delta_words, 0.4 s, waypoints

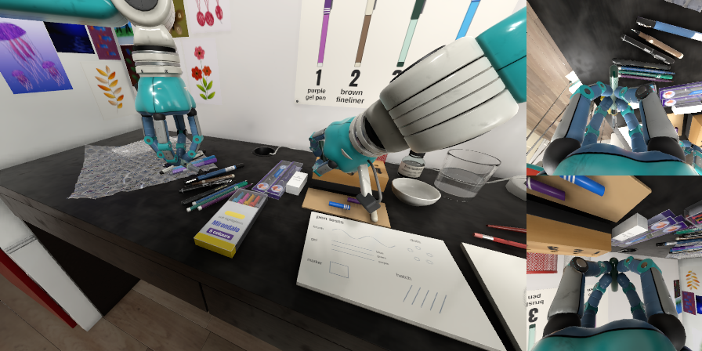R 119 155 340, -14 60 78, -76 -57 30, 13, tips 0 -13 119, 13 0 120, 0 14 120, -13 0 118. L -150 139 306, 1 100 -6, -5 6 100, 8, tips 0 9 121, 12 0 122, 0 -12 122, -11 0 122. Camera 252, 0 50 87, 100 0 0

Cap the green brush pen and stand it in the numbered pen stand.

R up 18 near 1 tipaway 22 ccw 20 tipright 30 close 13t500517490i464503460m501464461r531504476 L right 39 up 17 near 5 tipnear 1 ccw 27 tipleft 2 close 7t500474481i461499459m500539460r539499460
